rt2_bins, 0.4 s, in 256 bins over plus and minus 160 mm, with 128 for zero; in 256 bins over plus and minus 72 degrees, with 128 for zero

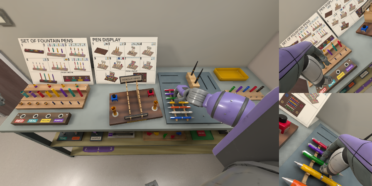R 416 -399 35, 15 -5 -99, 92 -35 16, 9, tips 15 34 125, 24 58 126, 6 59 126, -10 40 66. L 472 366 267, 0 0 -100, -86 50 0, 28, tips 15 -25 124, 24 -68 125, 6 -68 125, -10 -40 66. Base. Head -21 50. Camera 100 -28 590, 60 -23 -77, -36 -93 0

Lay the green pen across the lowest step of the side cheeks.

0 129 129 135 128 128 128 255 128 130 127 127 127 127 128 127 128 128 128 124 128 128 128 128 128 128 180 128 128 128 128 128 128 128 128 128 128 128 128 128 128 128 128 128
